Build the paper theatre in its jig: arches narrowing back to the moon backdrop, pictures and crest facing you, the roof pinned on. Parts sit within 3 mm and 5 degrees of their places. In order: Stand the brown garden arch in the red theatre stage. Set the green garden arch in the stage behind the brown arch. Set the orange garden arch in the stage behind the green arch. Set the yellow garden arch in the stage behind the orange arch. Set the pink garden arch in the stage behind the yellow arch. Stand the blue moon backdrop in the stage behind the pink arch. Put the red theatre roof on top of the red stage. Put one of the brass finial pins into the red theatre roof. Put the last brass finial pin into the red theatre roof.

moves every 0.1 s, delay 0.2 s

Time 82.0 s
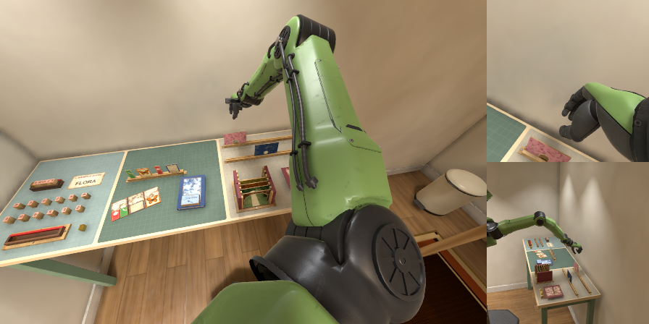C549 R486615426478596515480481596019t515530624i524563625m506564625r490540566e526527346 E457549

R500528500e497526501
R500525500e499524500
R500523500e499523500
R500522500e500522500
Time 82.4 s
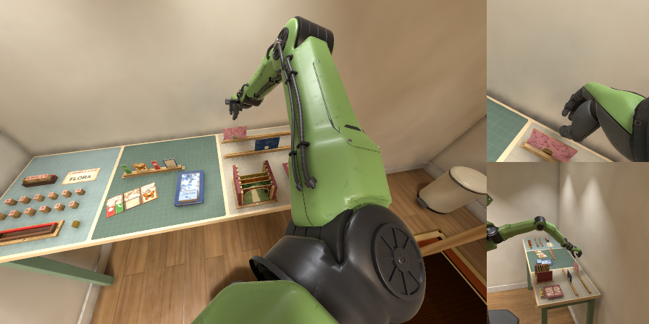C549 R486617426479597515480481596019t515530624i524563625m506564625r490540566e526527346 E457549

R500522500e500522500
R500519500e502520499
R500512500e503514499
hold
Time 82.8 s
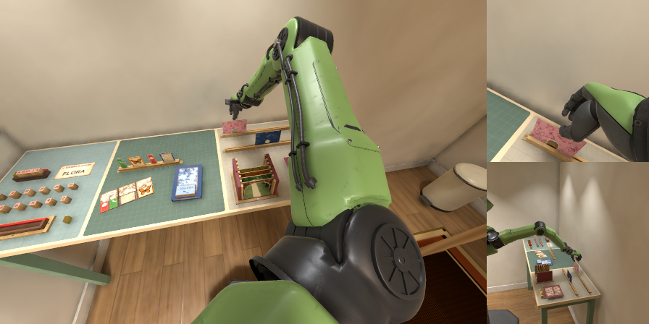C549 R486616426479597515480481596019t515530624i524563625m506564625r490540566e526527346 E457549

hold
hold
hold
hold
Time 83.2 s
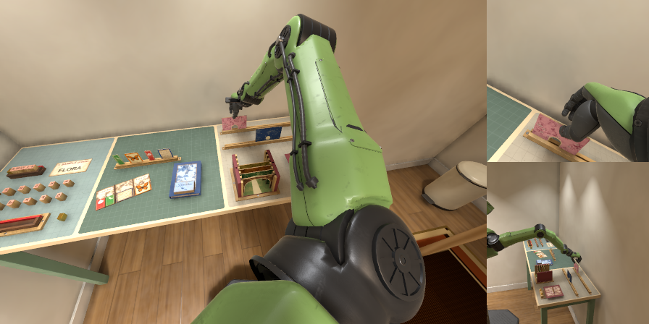C549 R486615426478596515480481596019t515530624i524563625m506564625r490540566e527527346 E457549

R500506500500500499500
R501510500500500498500t500502500i500498500m500498500
R501510500500500498500t500504499i500497499m500499500
R500507500t500502500i500498500m500498500
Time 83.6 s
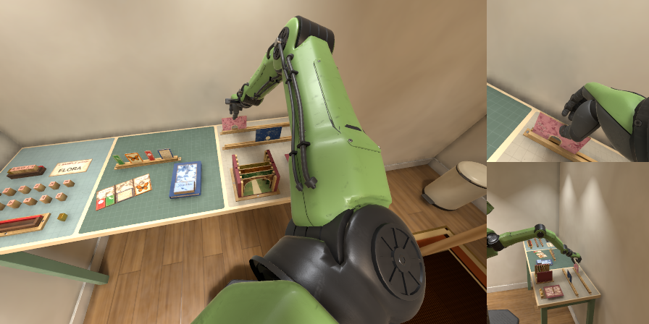C549 R486617426479597515480481596019t515530624i524563625m506564625r490540566e526527346 E457549

R500504500t500505499i500497500
Rt500499500i500500501
R500500500501500500500
Rt500501501i500496500m500497501
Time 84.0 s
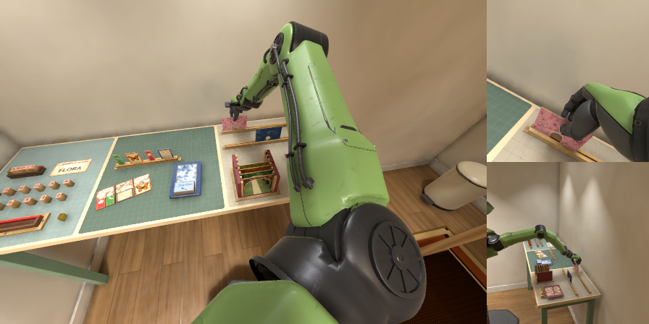C549 R487619426481597515480481596012t515534624i524560625m506562625r490540566e525529347 E457549

R500500499500500500500i500494500m500496501
Rt500504500i500493499m500495500
R500500500t500505500i500493500m500494500
Rt500505500m500494500
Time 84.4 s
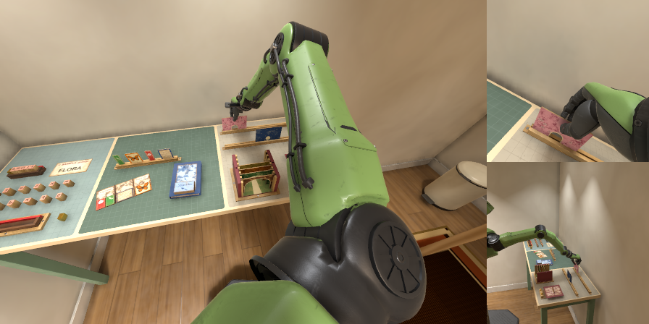C549 R487619426481597515480481596008t515535625i524556626m506559626r490540566e525529347 E457549

Rt500504500m500495500
Rt500503499i499496498m500499499
Rt501509496i498493497m500497497r500500498
Rt502516494i497490496m500495496r500500497
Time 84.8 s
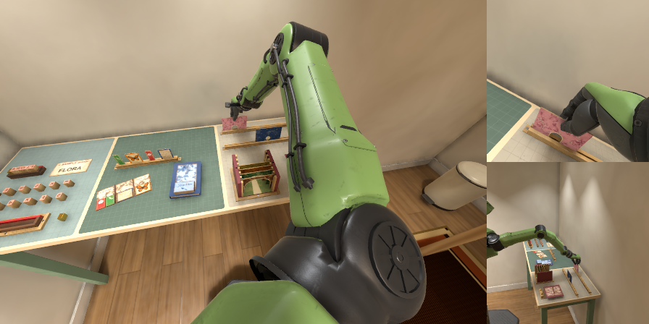C549 R487619426481597515480481596000t515538625i524553626m506553626r490540566e525529347 E457549

Rt502517493m500494496
Ri497490496r500500497
Rm499494497r500500497
hold
Rr500500497
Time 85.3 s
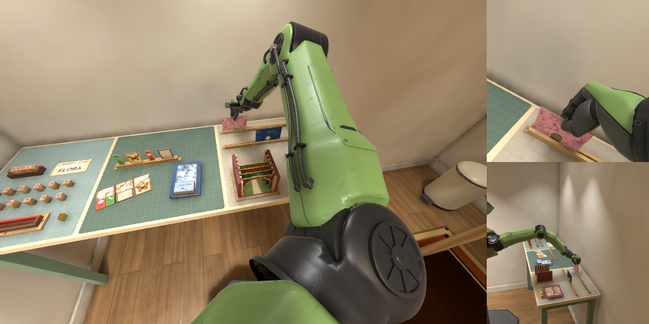C549 R487619426481597515480481596000t515540624i524552626m506552624r490540563e524529347 E457549

hold
Rr500501497
R500496500e500497500
R500491500e500491500
R499484499r500501499e500484500
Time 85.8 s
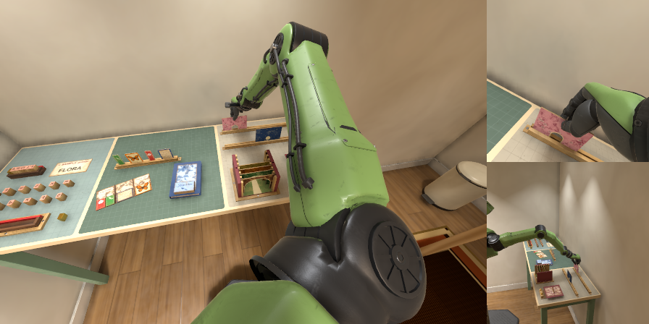C549 R487619426481597515480481596000t515539624i523552626m506552624r490540558e524529347 E457549

R499478499e501479500
R499473499e502475499
R500473499i498490496r500501499e503475499
R500475499e502476500
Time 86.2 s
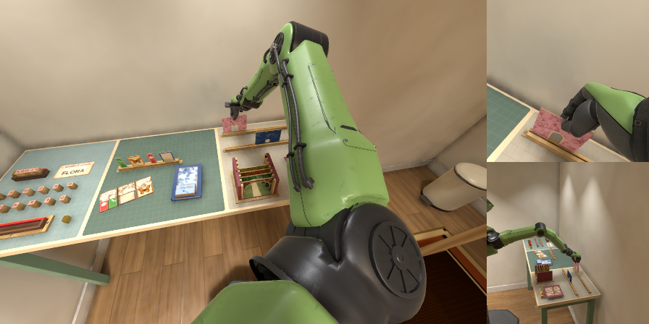C549 R486619426481597515480481596000t515539624i523552626m506552624r490542557e525529346 E457549

R500476500e501477500
R500477500e501477500
R500476499e501477500
R500477499e500477500
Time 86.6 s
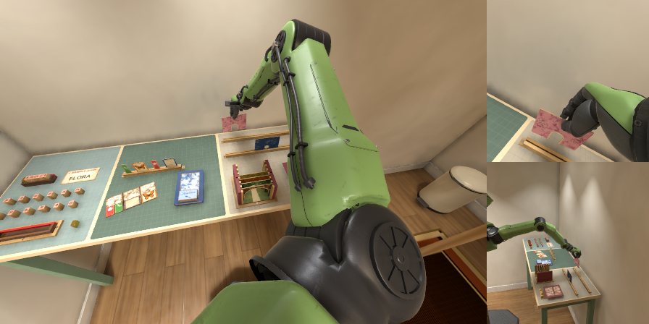C549 R486618427480597515480481596000t515539624i524551626m506552624r490543556e525528346 E457549

R500477499e500478500
R500477499e500477500
R500476500e500477500
R500476500e500477500
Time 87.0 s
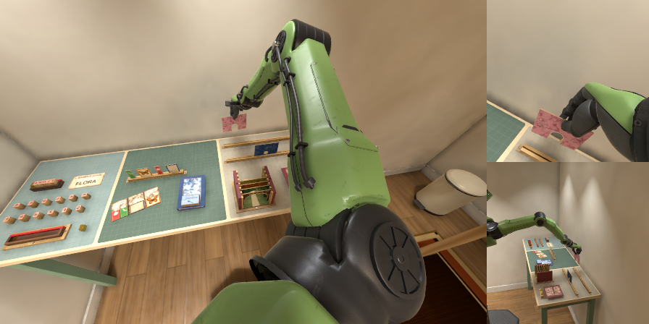C549 R487618426480597515480481596000t515539624i524551626m506552624r490543556e525528346 E457549

R500478500e499478500
R499483499e497481501
R499489499e497487501
hold
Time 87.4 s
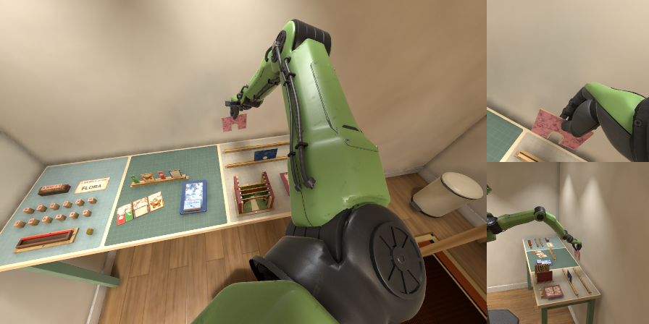C549 R487618427480597515480481596000t515539624i524551626m506552624r490543556e525528346 E457549

hold
hold
hold
Rm500495498
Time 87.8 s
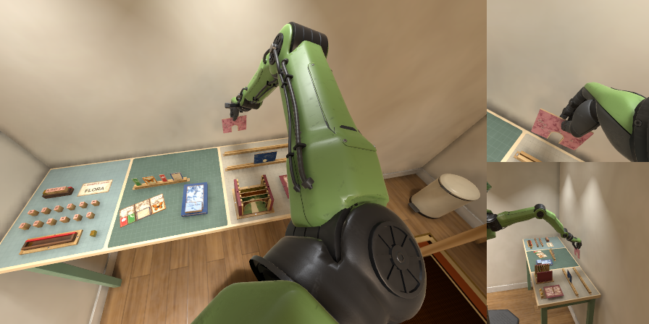C549 R486620426481597515480481596000t515539624i524551626m506552624r490543556e524529347 E457549

R500499499
R502502491
R505506481501499501500
R508509469502500501500
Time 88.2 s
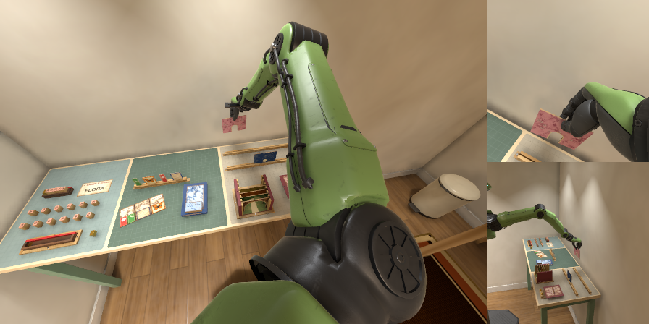C549 R486619426481597515480481596000t515539624i524551626m506553625r490543556e525529347 E457549

R509511459502500502500
R510511452502500502500
R510510448502500501500
R510510447502501501500
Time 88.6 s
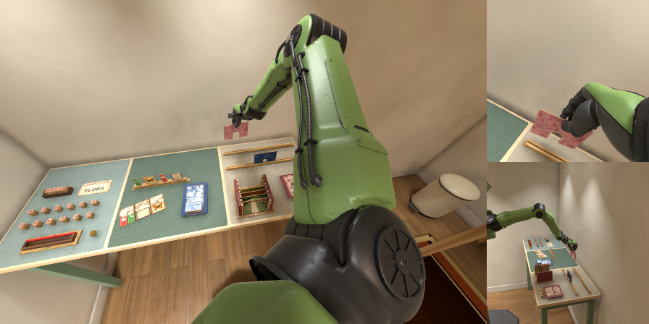C549 R489623414479596518480478596000t515539624i524551626m506553625r490543556e533526345 E457549

R510509447502502500500
R511508447
R512506447500502499500
R514506447500503498500
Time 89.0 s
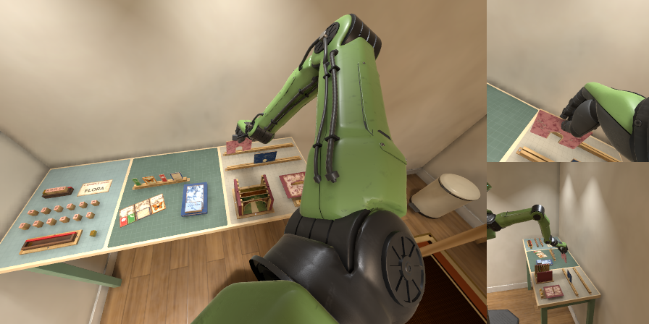C549 R494627392478595522482474595000t515539624i524551626m506553625r490543556e547527344 E457549

R514506449499503497500
R514507455498502496500
R514508462497502496500
R512507472497501496500
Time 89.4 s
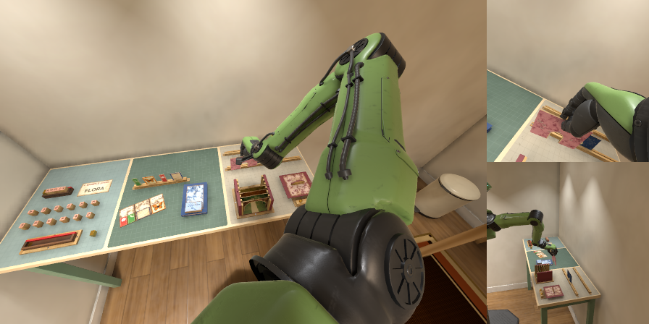C549 R500629370481596523485474595000t515539624i524551626m506553625r490543556e559534341 E457549

R509506482498500497500
R505504491
R502502495499500499500
R500501497
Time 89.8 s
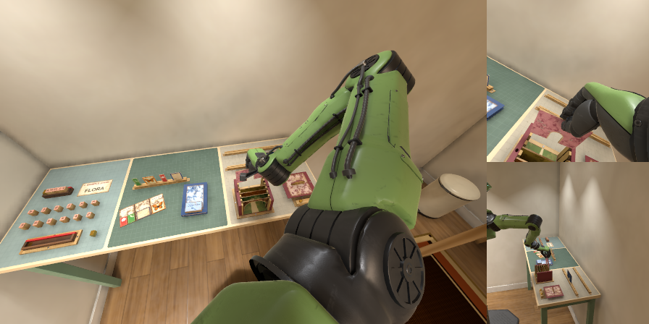C549 R505632358487597520485478596000t515539624i524551626m506553625r490543556e566539339 E457549

hold
hold
hold
hold
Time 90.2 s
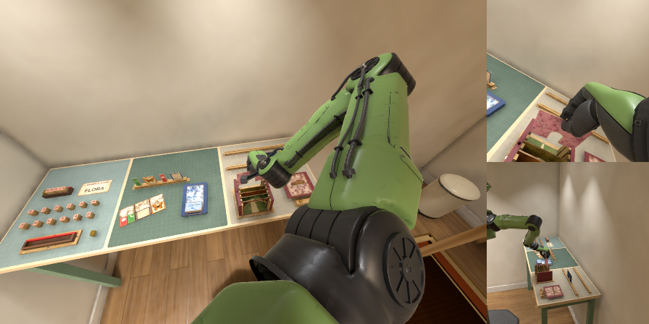C549 R506633356487597519485479597000t515539624i524551626m506553625r490543556e566540339 E457549

R501501500501503500500t503516494i497490496m500493497
R502501499502505500500
R500502499
R499503500500501500500
R500505501499500499500
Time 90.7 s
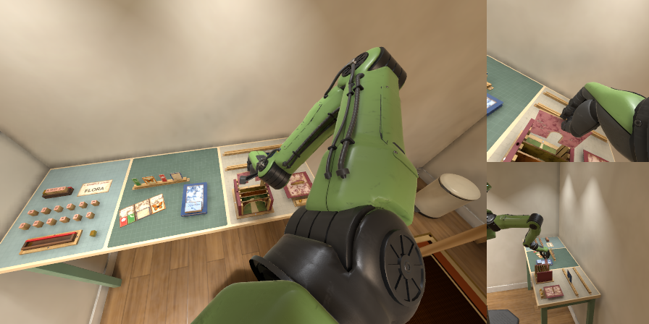C549 R506633356488597521488478597000t515539624i524551626m506553625r490543556e560538341 E457549

R501505501499499499500
R499504501
R498502500499500500500
R498501499499500501500
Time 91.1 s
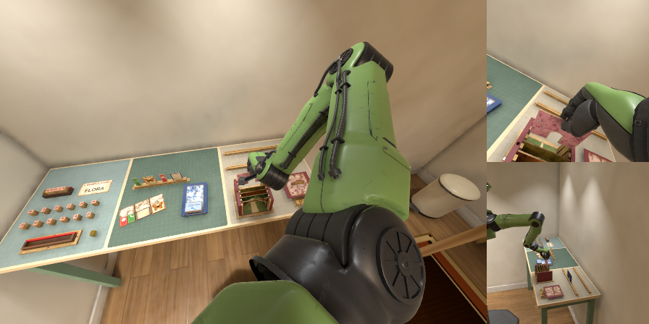C549 R506635357489597521488478597000t515539624i524551626m507553625r490543556e556537343 E457549

R499501500
R501503501498501502500
R502505503496501503500
R502507504496500503500
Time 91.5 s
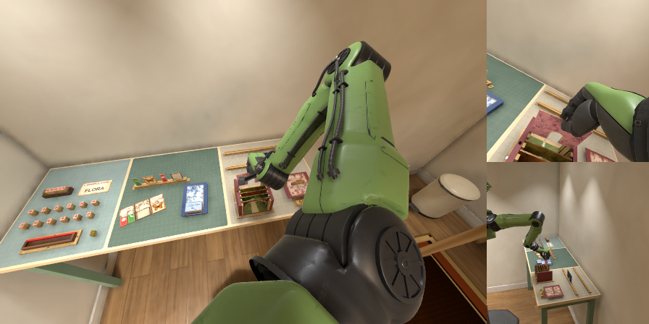C549 R506635357488597519489479597000t515539624i524551626m507553625r490543556e555536343 E457549

R503507503496500502500
R502505502
R500502501499500501500
hold
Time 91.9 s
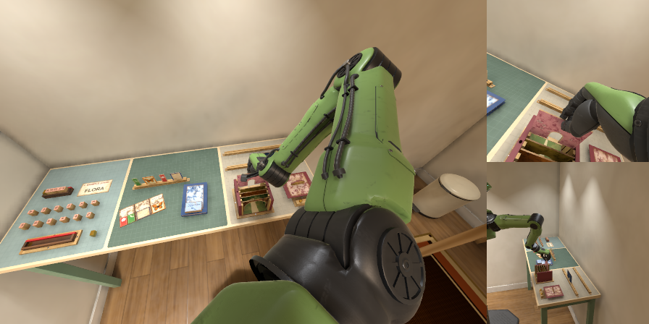C549 R507638358485598514490484598000t515539624i524551626m507553625r490543556e561539341 E457549

hold
hold
hold
R500504500e501505500
R500512500e501513500
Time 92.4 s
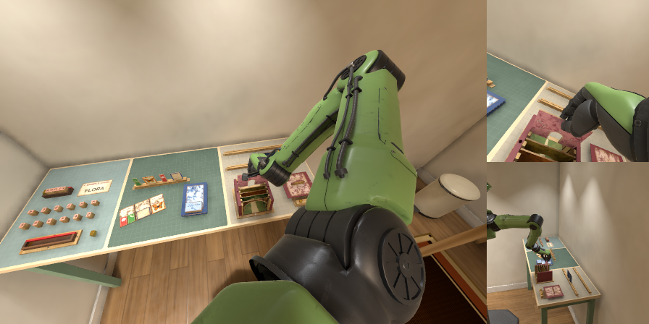C549 R507639358484598513490485598000t515539624i524551626m507553625r490543556e562539341 E457549

R500521500e498519501
R500526499e492521503
R500529499e487520505
R500527500e490521504
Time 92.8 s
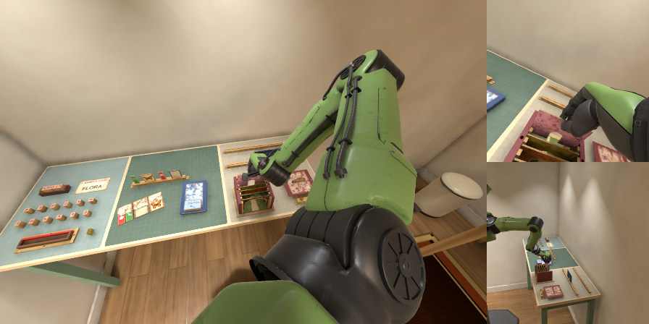C549 R507639358484598513490485598000t515539624i524551626m507553625r490543556e562538341 E457549

R500524500e498522501
R500519499t504516494i497491496m499493496e511525496
R501511499e515521494
hold
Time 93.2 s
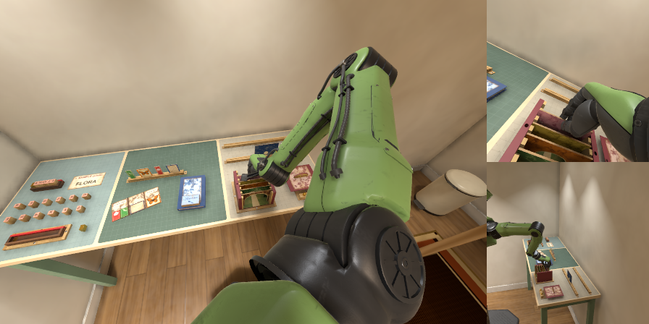C549 R507640358485598513490486599000t515539624i524551626m507553625r490543556e559537342 E457549

hold
hold
hold
R500500500
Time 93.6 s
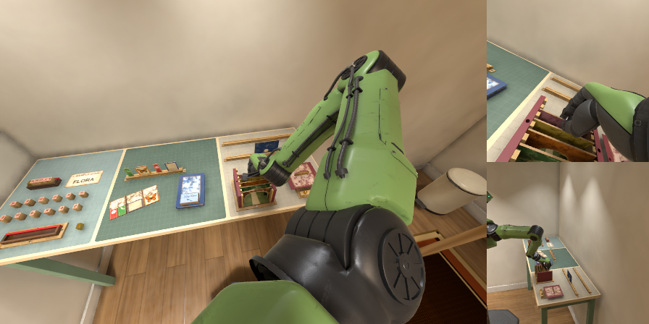C549 R507639358484598513490485598000t516539624i524551626m506553625r490543556e563539341 E457549

Rt502508497i498495498m499496498
Rt499500500i500499500m500499500
Rt500498500i500501500m500501500
Rt500497500i500503500m500503500
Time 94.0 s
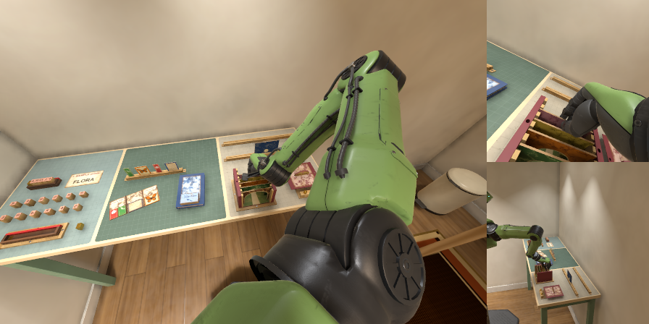C549 R507639358484598513490485598000t516539624i524551626m506553625r490543556e562539341 E457549

Rt500496500i501506501m500504500
Rt500493501i501509500m500506500r500499502
Rt500491501i500506499r500499505
Rt500490501i499503499r500499506
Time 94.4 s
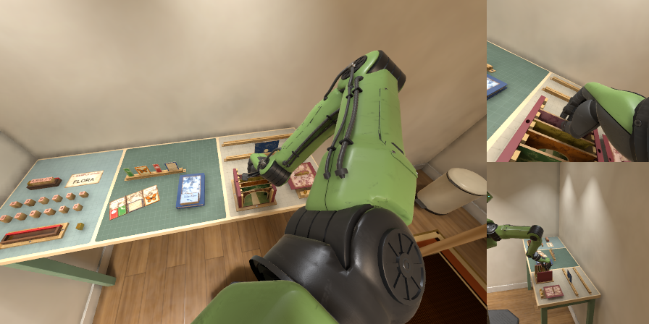C549 R507639358484598513490485598003t516539623i525556626m506556625r490543556e562539341 E457549

Rt499489501r500499506
Rt499487502r500499505
Rt499486503r500499504
R500500499t499485503
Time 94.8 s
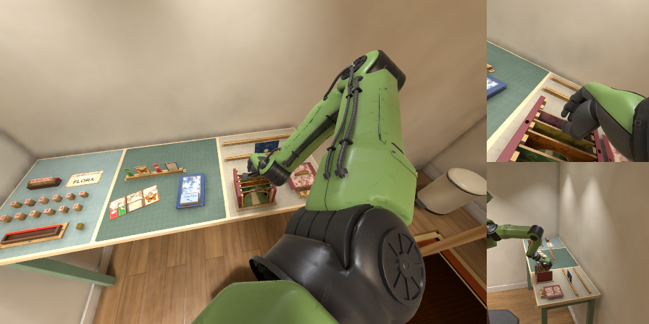C549 R507639358484598513490485598008t516538622i524560625m506560625r490541563e562539341 E457549

Rt499483503
Rt498482503
R499500499t498481503
Rt498480504
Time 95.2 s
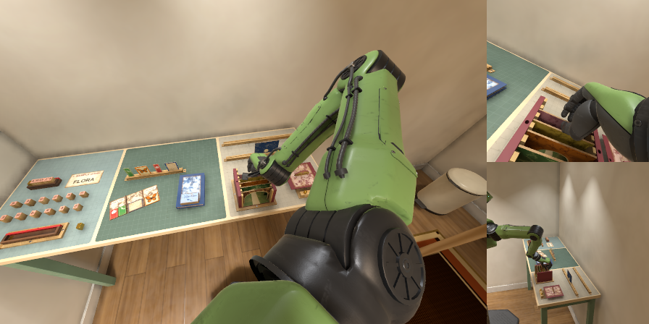C549 R507639359484598513490485598008t516538622i524560625m506560625r490540566e562539341 E457549

Rt498478504
R500498499t498477504
R500494499502500500500t498475503
R500490498503500501500
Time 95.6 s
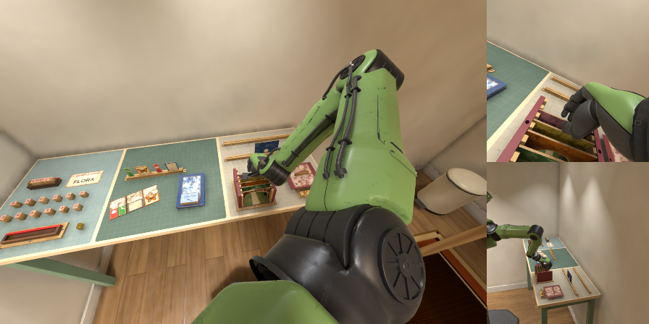C549 R507639359484598513490485598008t516538623i524560625m506560625r490540566e562539341 E457549

R499486497503499501500t497477502
R496484502504499502500t498478501i500503500m500503500
R491483513504499504500
R487485526504498505500t500492500
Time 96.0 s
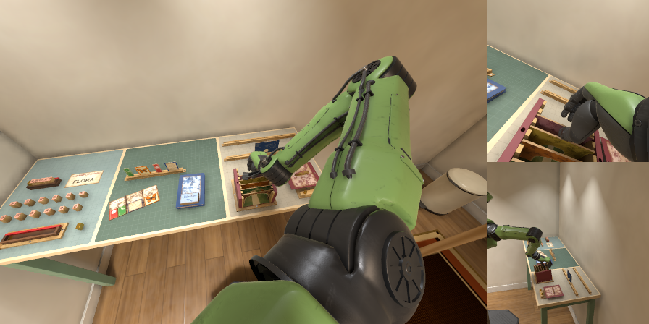C549 R506635358483597516490482598023t514523625i524560625m506560625r490540566e567541338 E457549

R488488537503496506500t501501500
R493493546501496506500t501516500
R501498551500496505500t502518499
R509501552498496504500t501515499
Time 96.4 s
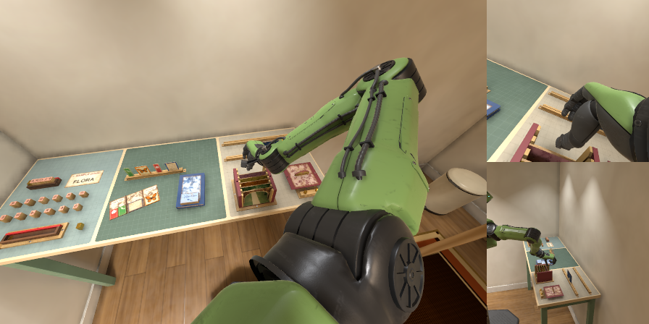C549 R502630371475595519488477597036t514512625i524563625m506563625r490540566e571541336 E457549

R517503550497496503500
R525505546496496501500
R532507540496497500500
R535508533495498499500
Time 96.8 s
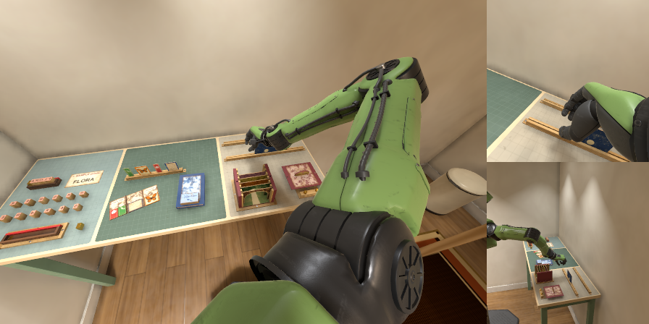C549 R506631392469594514483480597019t515529625i524563625m506563625r490540566e572540336 E457549

R535510524495499498500
R530509516496500498500
R522507509497500498500
R513504505498500499500
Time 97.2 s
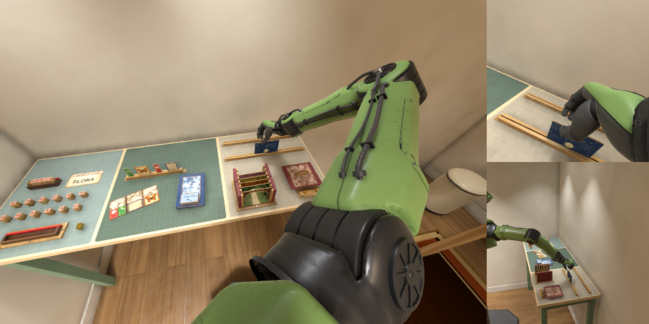C549 R520635405471595506480488597019t515530625i524563625m506563625r490540566e572542336 E457549

R506502502
R502501501
R501500500
hold
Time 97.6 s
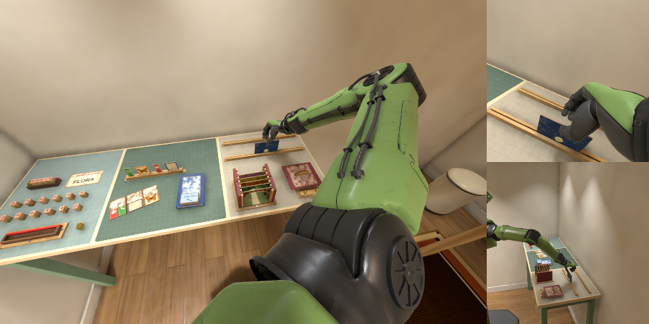C549 R526636407472596503480491597019t515530625i524563625m506563625r490540566e572543336 E457549

hold
hold
hold
R500505500500501495500
R500509500501501491500i500499500
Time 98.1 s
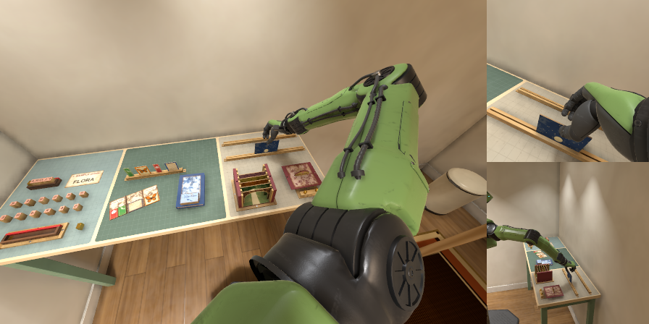C549 R526636407472596504480490597019t515530625i524563625m506563625r490540566e572543336 E457549

R498509499502501491500t500505498i499497499m500498499
R498507499501501494500t500503500i500498500m500498500
R500504499501500497500t500506498i499497499m500497499
Rt501510497i499495498m500495498r500500497
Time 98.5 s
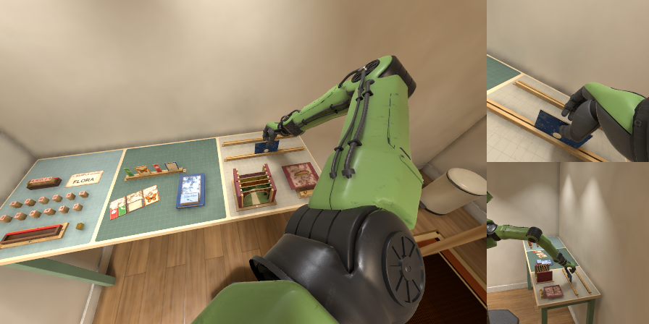C549 R526640407482598506480491598015t515532624i524562625m506562625r490540566e567541338 E457549

R500500500500500500500t500499500i500501500m500500501r500500501
Rt500498502i501499501m500498501r500500501
Rt499497502m500498501
Rt500501501i500497500m500495500
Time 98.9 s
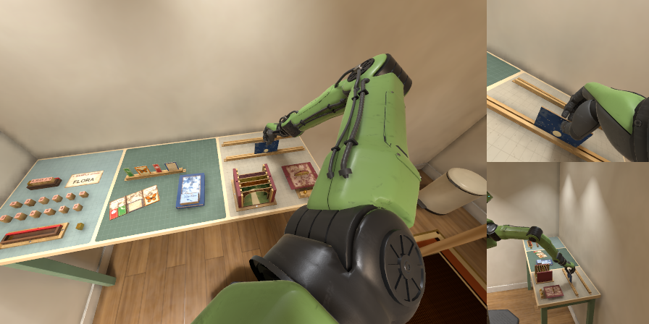C549 R526640407484598506480491598008t515537623i523559624m506560625r490540565e565540339 E457549

Rt500504500i500495500m500495500
Rt500504500i500495500m500495500
Rt500504500i500496500m500495500
Rt500504500i500495500
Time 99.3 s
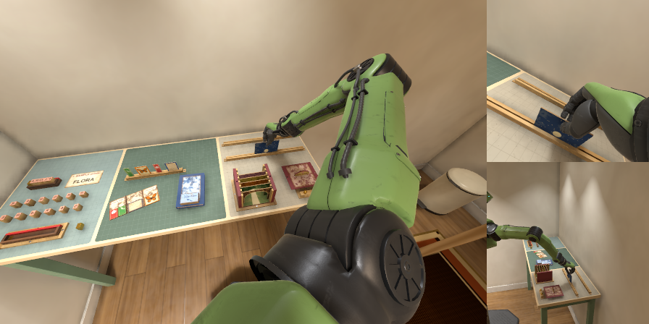C549 R526640407484598506480491598004t515537624i524556625m506555625r490540566e565540339 E457549

Rt500504499i499499500m500498499
Rt501510496i498496498m499496497r500500498
Rt502517493i498494496m499493495r500500497
Ri498493497
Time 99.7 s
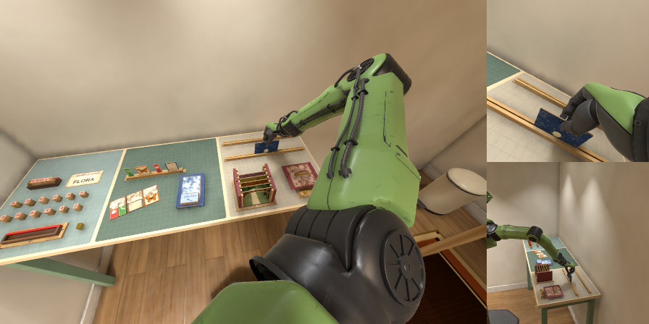C549 R526640407484598506480491598000t515538625i524553626m507553626r490540566e565540340 E457549

Ri499492497m499492496r500500497
R500495500r500500497e500496500
R500488500e500488500
R500480500r500500497e501482499
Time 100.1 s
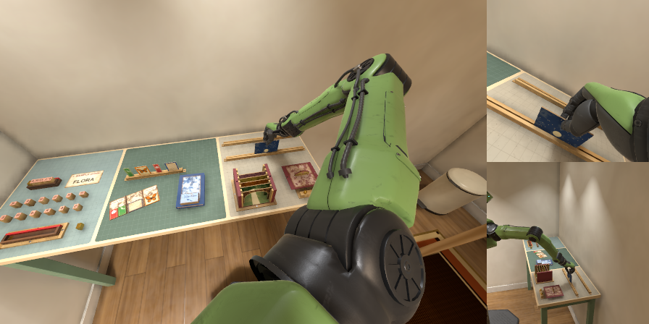C549 R526640407484598506480491598000t515540624i524553625m506553625r490540562e565540339 E457549

R500474499e504479498
R500471499e506478497
R500473499r500501497e503478498
R500475498e501478499
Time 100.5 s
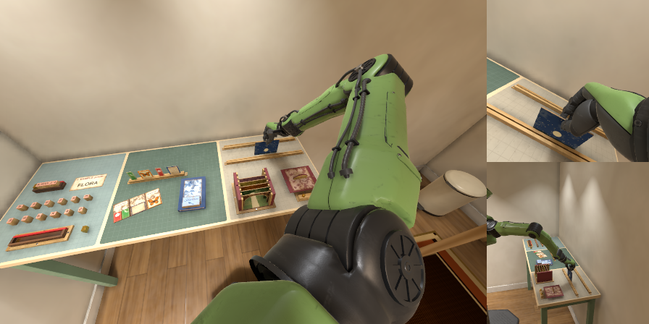C549 R526640407483598506480490597000t515540624i524553625m505553625r490540559e566542339 E457549

R500476498e500478500
R500475499t501515494m500492496r500501499e500478500
R500478499e497477501
R500485499e495481503
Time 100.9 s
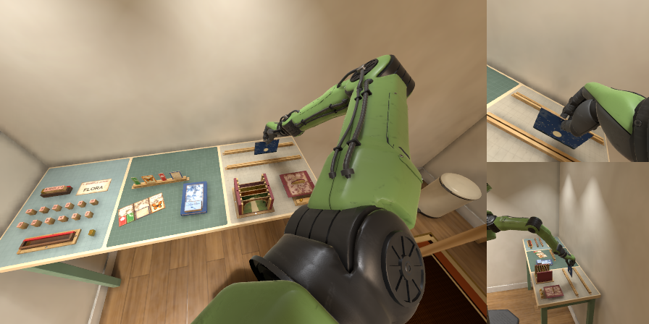C549 R526639407482598507480490597000t515540624i524553625m505553625r490541556e567542339 E457549

R500494499
hold
hold
hold
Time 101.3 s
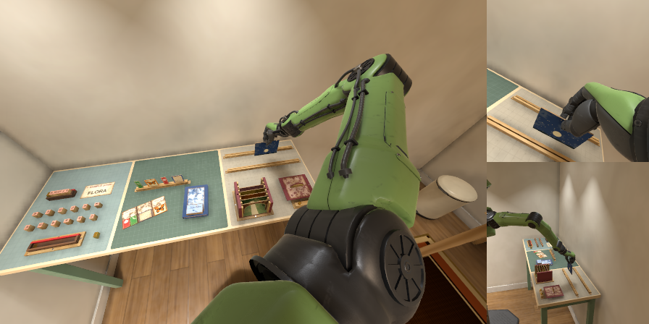C549 R526640407483598506480491598000t515540624i524552625m506552625r490542556e565540339 E457549

hold
R492500492501500500500
R484502484502500500500
R477502474503501500500
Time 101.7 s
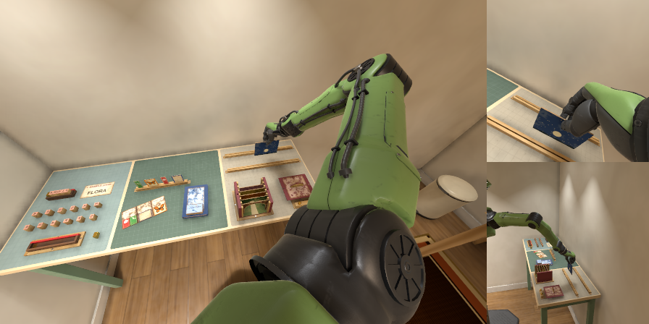C549 R526640406483598506480491598000t515540624i524552625m506552625r490542556e565540339 E457549

R472501466503501500500
R470498458503501501500
R471495453503501500500
R475493450503500500500
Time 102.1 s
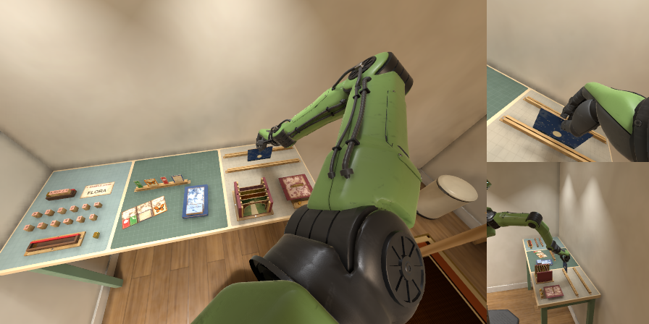C549 R516641394483598511481486597000t515540624i524552625m506552625r490542556e565540339 E457549

R479491450502500499500
R485493453501500498500
R491496458500500497500
R496499469500500497500
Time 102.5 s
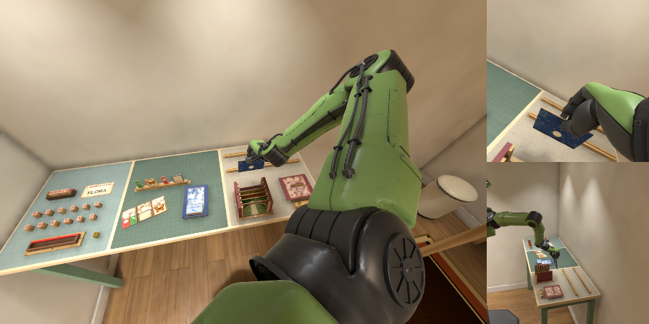C549 R506638374484597515482482597000t515540624i524552625m506552625r490542556e565539339 E457549

R500501480499500497500
R501503489499499498500
R501502495
R500501498
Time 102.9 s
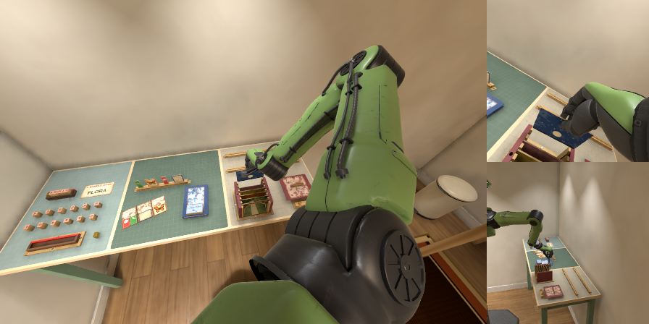C549 R505637362488598515481483597000t515540624i524552625m506552625r490542556e561537341 E457549

hold
R500500499
hold
hold
